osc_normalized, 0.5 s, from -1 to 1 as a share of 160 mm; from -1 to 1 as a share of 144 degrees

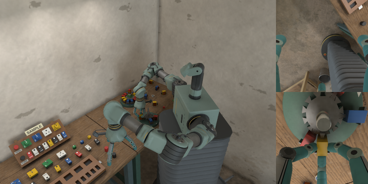R 301 -340 77, -1 0 -100, 34 94 -1, 19, tips 0 -18 147, 16 10 147, -14 8 146. L 490 262 380, 0 0 -100, 50 -86 0, 142, tips 0 82 147, 71 -41 147, -71 -41 147. Base. Camera 467 959 1159, -10 -83 -55, -99 13 -2

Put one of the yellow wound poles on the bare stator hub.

[0.043, -0.044, 0.141, 0.000, 0.000, 0.041, 0.52, -0.003, -0.078, 0.010, 0.069, 0.049, 0.014, -0.066, 0.039, 0.012, 0.000, 0.000, 0.000, 0.000, 0.000, 0.000, -1.00, 0.000, 0.000, 0.000, 0.000, 0.000, 0.000, 0.000, 0.000, 0.000, 0.000, 0.000, 0.000]
